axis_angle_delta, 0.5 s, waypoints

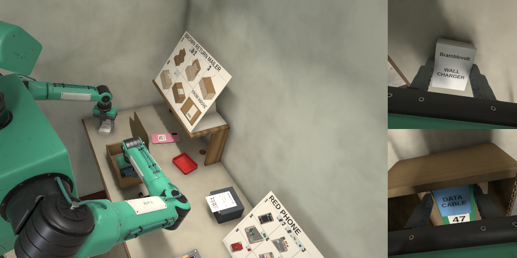R 473 182 38, 5 20 -98, -98 22 -1, 65. L 527 519 27, 0 0 -100, 71 -70 0, 55. Camera 46 -576 1106, 54 52 -67, 77 -63 13

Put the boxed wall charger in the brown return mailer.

right position: -0.5 0.2 5.3; rotation: 0.48 -0.51 -0.71 0.7
left position: -1.2 -3.8 4.7; rotation: 0.00 0.01 1.00 3.4; gripper: 4.4
